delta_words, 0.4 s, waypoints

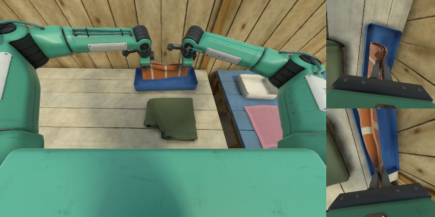R 122 422 567, 0 91 40, -3 -40 91, 9. L -94 422 568, -2 92 40, -3 -40 92, 9. Base. Head 0 58. Camera 1437, 0 85 53, 100 0 0

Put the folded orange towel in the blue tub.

R right 4 down 37 away 118 tipaway 11 close 4 L right 4 down 38 away 116 tipaway 11 close 4 B500500500 E500500
